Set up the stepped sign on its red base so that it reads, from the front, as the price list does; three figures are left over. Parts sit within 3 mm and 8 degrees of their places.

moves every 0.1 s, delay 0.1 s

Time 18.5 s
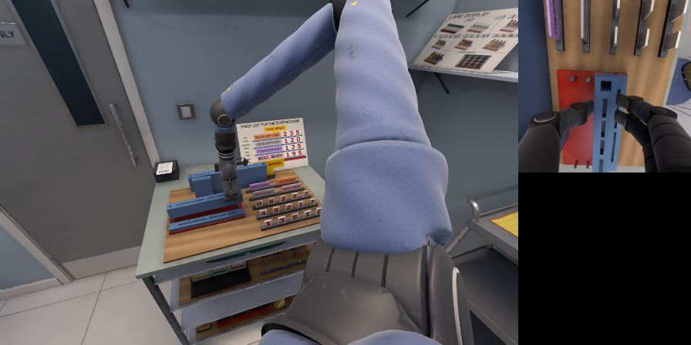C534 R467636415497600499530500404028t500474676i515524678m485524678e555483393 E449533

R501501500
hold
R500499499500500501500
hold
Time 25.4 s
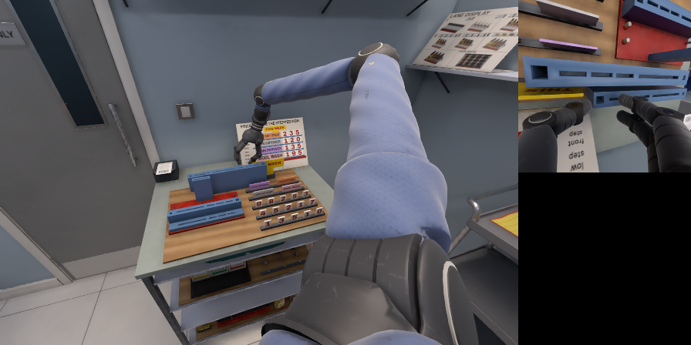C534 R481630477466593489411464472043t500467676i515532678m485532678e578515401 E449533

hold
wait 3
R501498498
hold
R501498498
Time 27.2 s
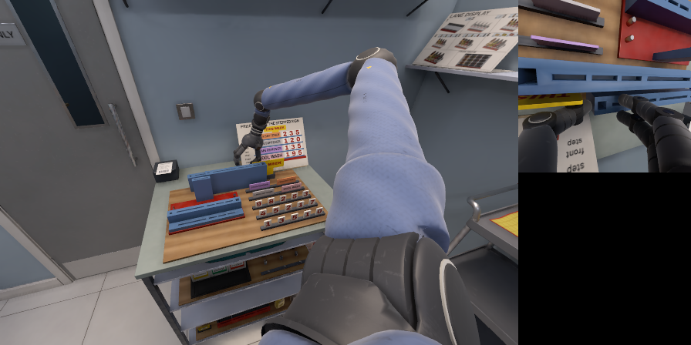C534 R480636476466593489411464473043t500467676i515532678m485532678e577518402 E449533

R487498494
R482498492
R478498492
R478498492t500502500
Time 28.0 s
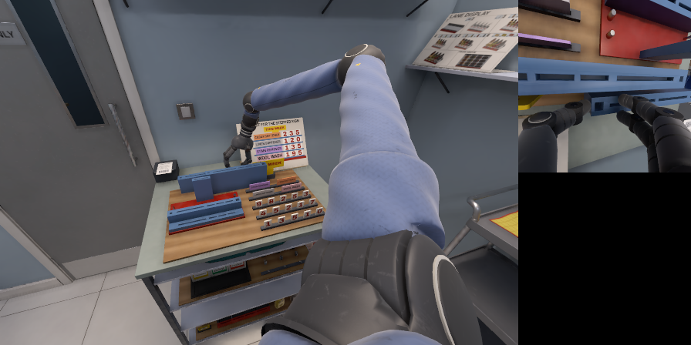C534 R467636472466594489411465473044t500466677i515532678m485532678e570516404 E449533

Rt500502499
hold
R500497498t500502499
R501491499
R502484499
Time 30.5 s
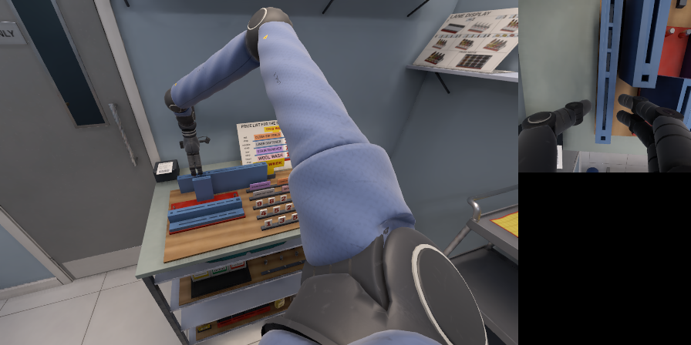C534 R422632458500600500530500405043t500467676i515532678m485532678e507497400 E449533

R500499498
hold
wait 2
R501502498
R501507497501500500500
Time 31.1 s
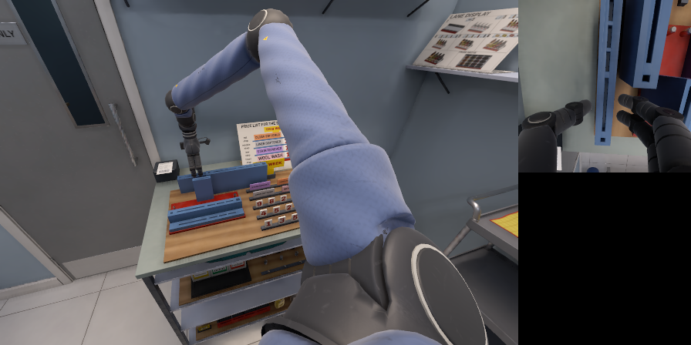C534 R422633458500600500529500404043t500467676i515532678m485532678e507498400 E449533

R500510497
R500511498
R501510498
R501508498t500503500i500496500m500496500
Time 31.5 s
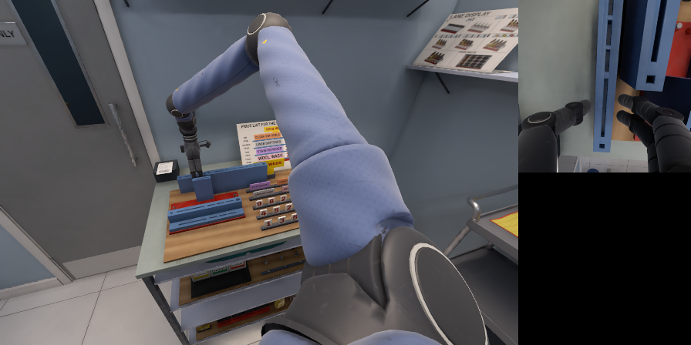C534 R422637458500600501530501404043t500467676i515532678m485532678e507500401 E449533

Rt500510500i500489500m500489500
R500499499t500506499i500496499m500495499
Rt500501500i500498500m500498500
Rt500505499i500496499m500496499
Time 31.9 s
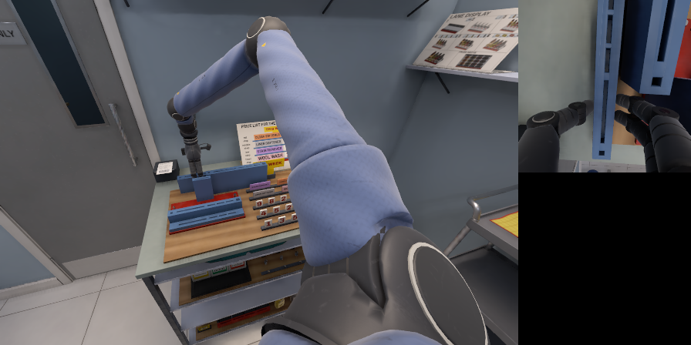C534 R422640458500600501529501404031t500472676i515526678m485526678e506501401 E449533

Rt500516495i500487497m500487497
Rt500525490i500480493m500480493
Rt500527489i500479493m500479493
R500497498i500479493m500479493
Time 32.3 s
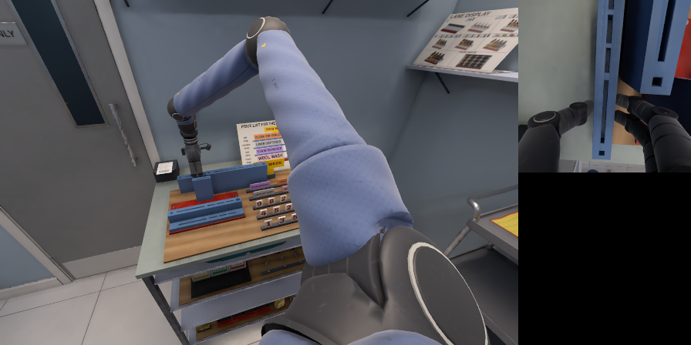C534 R422640458500600501529501404028t500474676i515525677m485525678e506501402 E449533

R500492498m500479492
R500485499
R500474499i500479492
R501463498
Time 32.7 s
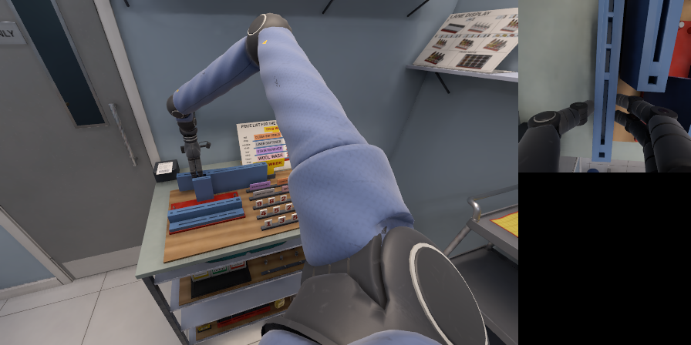C534 R422636458499600501530501404028t500474676i515525678m485524677e507500401 E449533

R500449498
R500441498e500479489
R499441497e503487494
R500447495e502489495
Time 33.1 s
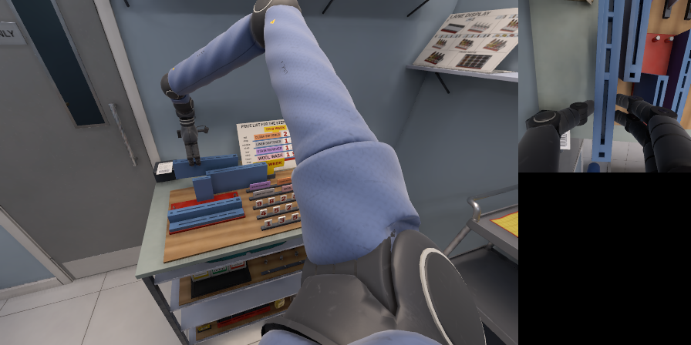C534 R422615458499600501530501404028t500474676i515525678m485524677e510490397 E449533

R501460487e501487493
R502474475500500498500e506494497
R503486460e514501503
R506494448500500498500e517500502
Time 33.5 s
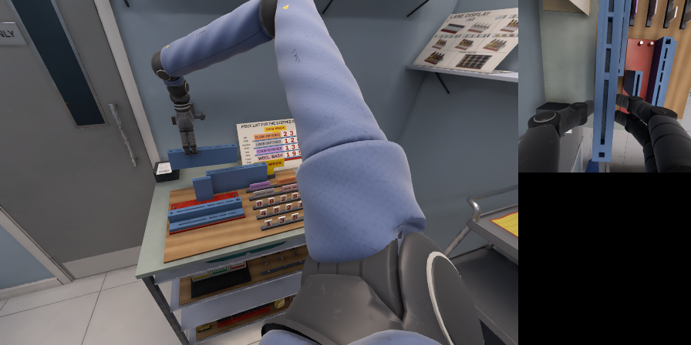C534 R423601450500600501530501404028t500474676i515524678m485524677e516484394 E449533

R507498440500500497500e515497499
R507499437
R505501442499500498500
R505506450499500498500
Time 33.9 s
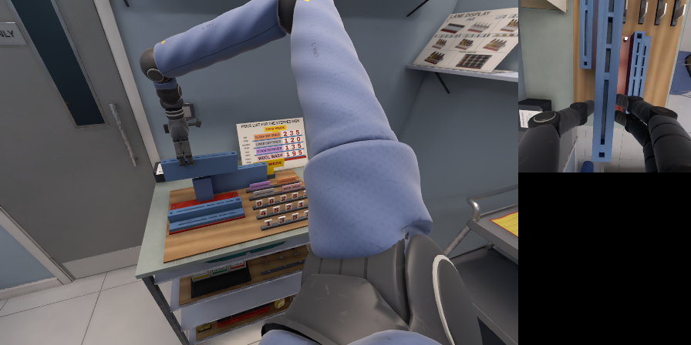C534 R425600426502600503530502405028t500474676i515525678m485524677e525482394 E449533

R503517465
R502527479
R501534490499499499500
R501535495e491520512
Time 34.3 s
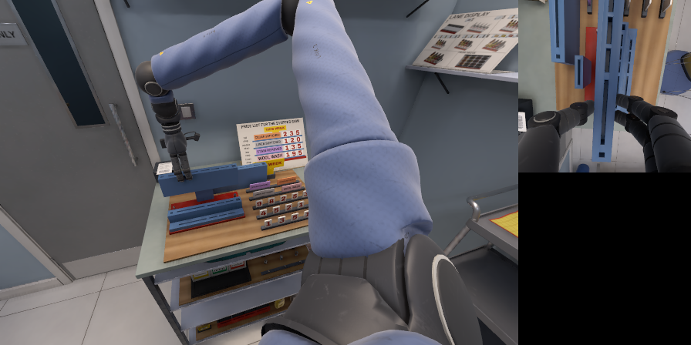C534 R427610413503600502530501405028t500474676i515525678m485524677e526483395 E449533

R500525498
R501514498
R501505498
R501501498
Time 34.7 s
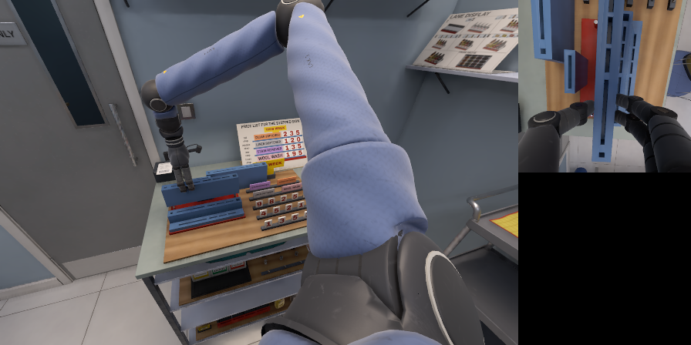C534 R427621413504600502531500405028t500474676i515525678m485524677e524489398 E449533

R500499498
hold
hold
hold
R500500498500501499500
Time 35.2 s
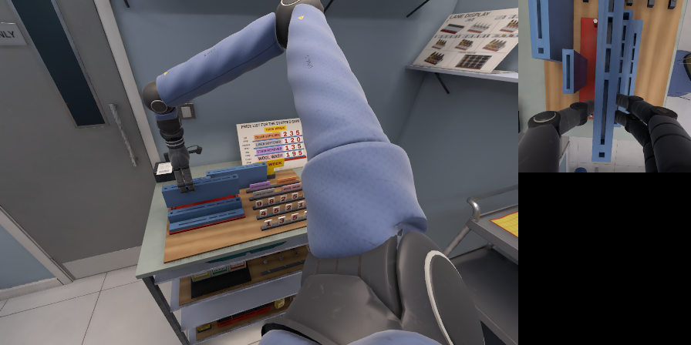C534 R427621413503600502531501405028t500474676i515525678m485524677e524490398 E449533

R500502498
R500506498
R500508498500500499500
R500511499
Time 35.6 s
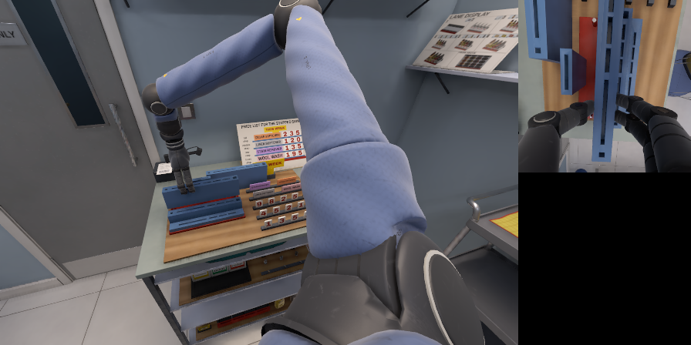C534 R427623413504600501530500404028t500474676i515525678m485524677e523491399 E449533

R500512499i500478491m500480493
R501510499
R501505498
R500501498
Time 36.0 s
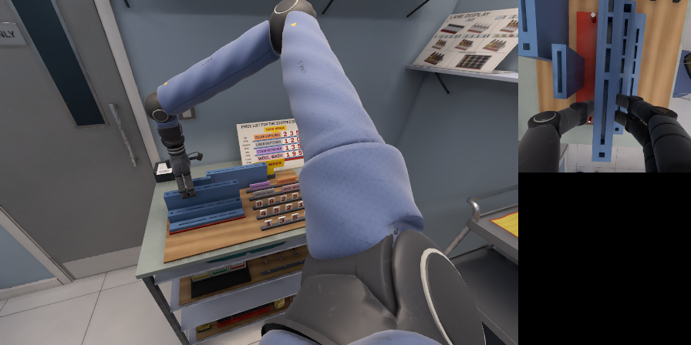C534 R427629413505600501530500405028t500474676i515524678m485524677e521493400 E449533

R500499498
hold
hold
R500499499
hold
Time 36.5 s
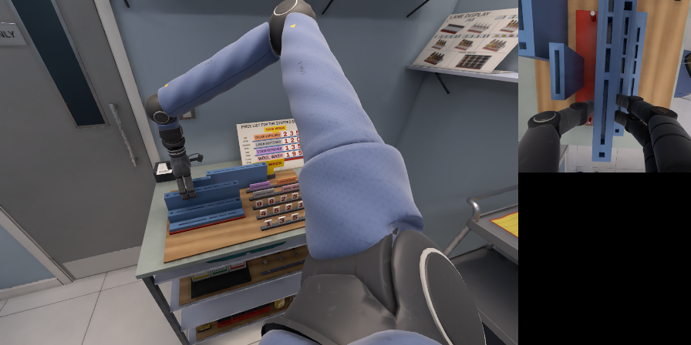C534 R427630413505600501530500405028t500474676i515524678m485524677e520493400 E449533

hold
R500497498
hold
R500499498
R500501499
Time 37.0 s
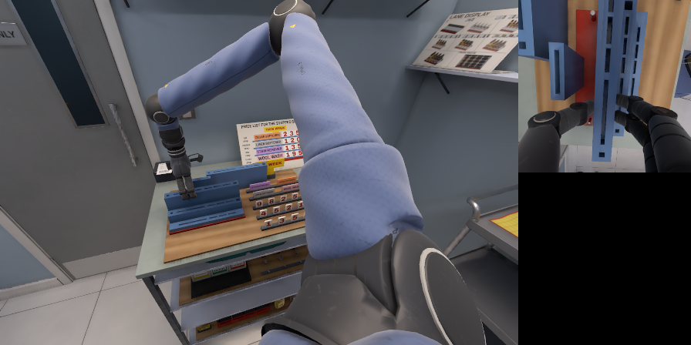C534 R427630413505600501530500405028t500474676i515524678m485524677e520494400 E449533

R501502499
R501503498500500500500
R500503498
R500503499
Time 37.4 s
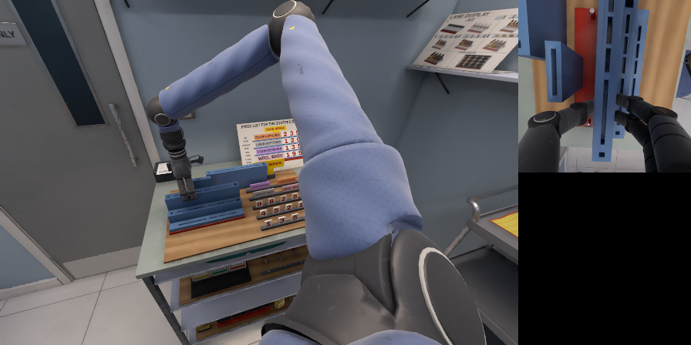C534 R427632413504600501530499405028t500474676i515524678m485524677e520494401 E449533

R500503499
R500503498
R500503498
R501503499
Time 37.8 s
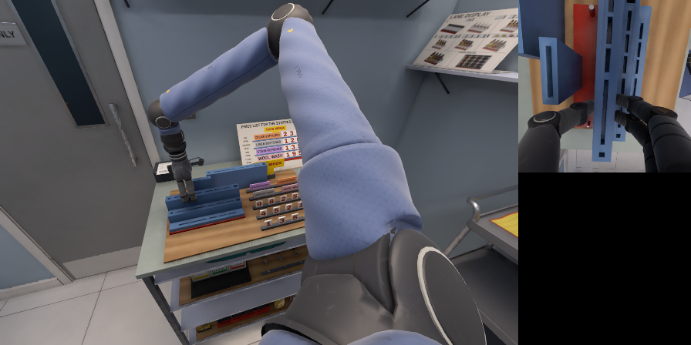C534 R427635413504600501530499405028t500474676i515524678m485524677e519496401 E449533

R501503499e499509504
R500503498e499509504
R500503498e497506502
R500501499
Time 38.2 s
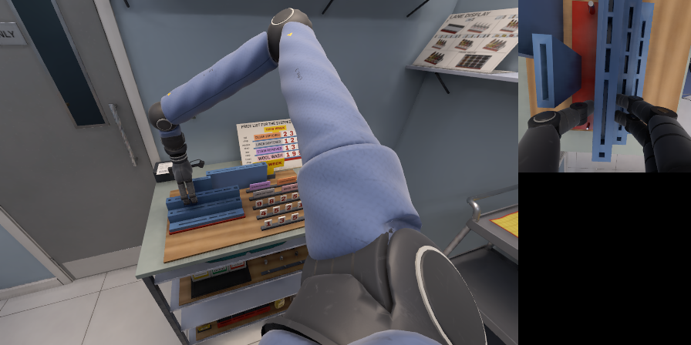C534 R427637413504600501530499405028t500474676i515524678m485524677e520498402 E449533

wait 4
R500500498t500519493i500483494m500485496
Rt500507498i500494498m500495499
Rt500499500i500501500m500501500
Rt500498500i500502500m500502500
Rt500497500i500503500m500503500
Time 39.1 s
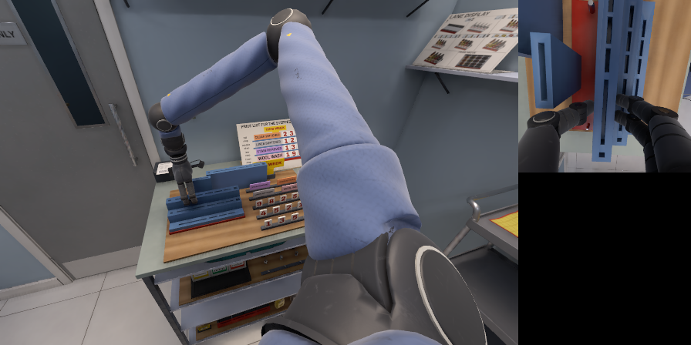C534 R427637413504600501530500405031t500473676i515526678m485526678e519498402 E449533

R501499499t500496500i500504500m500504500
Rt500494500i500506500m500506500
hold
R500498498
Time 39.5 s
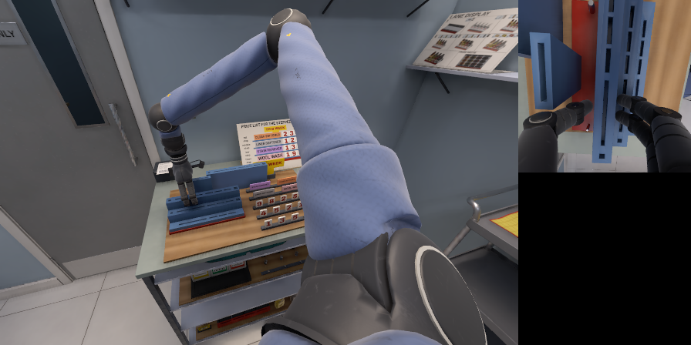C534 R427637413505600501530499405041t500467676i515531678m485531678e519498402 E449533

hold
R500497498t500500501
R500492499
R500484499
R501471499
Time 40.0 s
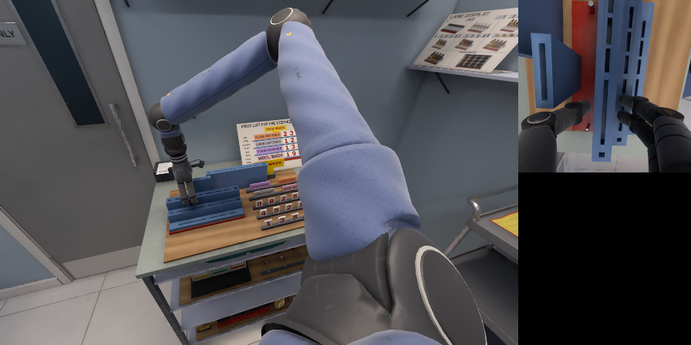C534 R427636413505600501530500405045t500466677i515533678m485533678e519497402 E449533

R502461500t500501500
R509461506i500499500m500499500
R519470515
R530483525499500501500e533503503
